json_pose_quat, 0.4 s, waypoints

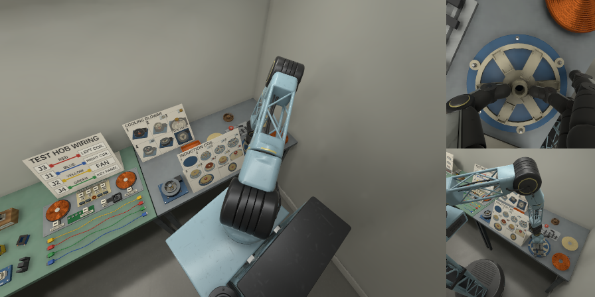R 429 -557 26, 1 -27 -96, -97 -23 5, 32, tips 0 -30 158, 30 101 173, 0 25 160, -30 105 172. Base. Camera -6 155 1133, 43 -38 -82, -67 -75 0
{"arm": {"position": [0.429, -0.557, 0.026], "rotation": [0.104, 0.779, -0.612, 0.091], "gripper": 0.032, "thumb": [0.000, -0.030, 0.158], "index": [0.030, 0.101, 0.173], "middle": [0.000, 0.025, 0.160], "ring": [-0.030, 0.105, 0.172]}, "base": [0.000, 0.000, 0.000]}

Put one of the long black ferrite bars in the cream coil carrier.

{"arm": {"position": [0.429, -0.558, 0.026], "rotation": [0.103, 0.778, -0.612, 0.092], "gripper": 0.038, "thumb": [0.000, -0.032, 0.158], "index": [0.030, 0.122, 0.159], "middle": [0.000, 0.030, 0.160], "ring": [-0.030, 0.123, 0.159]}}
